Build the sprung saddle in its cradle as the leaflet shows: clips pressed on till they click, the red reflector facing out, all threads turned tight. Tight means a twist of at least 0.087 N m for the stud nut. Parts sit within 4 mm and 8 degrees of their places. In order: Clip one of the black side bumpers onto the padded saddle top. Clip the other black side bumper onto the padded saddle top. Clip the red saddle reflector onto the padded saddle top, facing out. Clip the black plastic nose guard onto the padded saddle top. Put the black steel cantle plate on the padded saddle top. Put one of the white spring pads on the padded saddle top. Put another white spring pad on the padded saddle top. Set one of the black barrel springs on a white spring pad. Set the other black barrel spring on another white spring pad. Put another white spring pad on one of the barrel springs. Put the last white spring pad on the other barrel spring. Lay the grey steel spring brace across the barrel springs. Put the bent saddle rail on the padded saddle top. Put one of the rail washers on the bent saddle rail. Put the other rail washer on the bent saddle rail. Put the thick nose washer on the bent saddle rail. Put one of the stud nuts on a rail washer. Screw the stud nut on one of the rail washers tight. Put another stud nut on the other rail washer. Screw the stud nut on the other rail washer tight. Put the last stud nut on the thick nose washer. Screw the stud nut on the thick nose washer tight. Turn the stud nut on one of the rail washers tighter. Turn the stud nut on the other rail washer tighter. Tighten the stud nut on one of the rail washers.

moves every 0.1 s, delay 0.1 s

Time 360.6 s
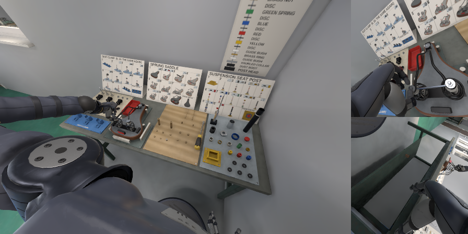C549 R559687247552530580415522548096t515488623i521606624m504606625r487607622l472604602e535609147 L411632367501600500523500403004t517467607i518439608m506457573r490460565l479461558e376542285 E532549

L500499499500443501500r500500501
L501500499500441501500
L501501499499441501500
L501502498499442500500t500496499i501506499
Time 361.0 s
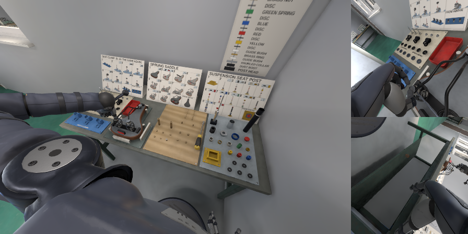C549 R559687247552530580415522547096t515488623i521606624m504606625r487607622l472604602e534609147 L410631366500600501588500453004t517467607i518439608m506457574r490460566l479461560e381550300 E532549

L502501498499444500500
L502501498499453500500t500498500
L501501499499473500500t500501500i500505500
L500501500499499500500t501500499i500502499
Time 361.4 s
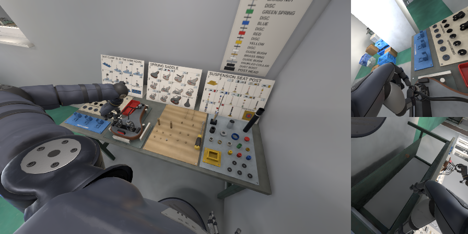C549 R559687247552530580415522547096t515488623i521606624m504606625r487607622l472604602e534609147 L411632365500600501599500515000t517465607i519444608m506457574r490460566l479461560e388555312 E532549

L500501500499528500500t501496497i501504497m500500498r500500498l500500498
L500501501499548500500t501492496i501506496m500500497r500500497l501500497
L500501501500556500500m500500497e478487462
L500500501500558500500t501492496i502508496m500500497r500500497l501499497
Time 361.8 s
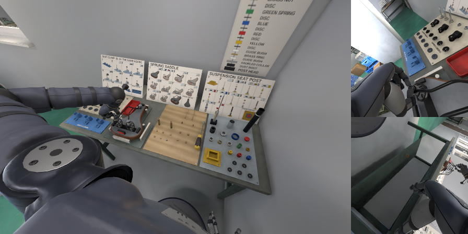C549 R559687247552530580415522548096t515488623i521606624m504606625r487607622l472604602e534609147 L410632366500600500591500459000t517466606i519444608m506457571r490460563l479461557e382551302 E532549

L500500501500559500500m500500497r500500497
L500501501500559500500m500500497l500500498e487480459
L501501501500557500500m500500497r500500497l500500498
L501501501500551500500
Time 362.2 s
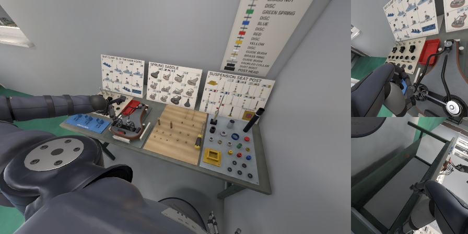C549 R559687247552530580415522547096t515488623i521606624m504606625r487607622l472604602e535609147 L410632367500600500529500404000t517465606i520444608m506457568r491460560l479460555e377543286 E532549

L501500501500535500500i500508496m500500497r500499497l500499498
L501500500500520500500
L501500500500513499500m500500497l500499498
L500500500500512499500m500499498r499499498
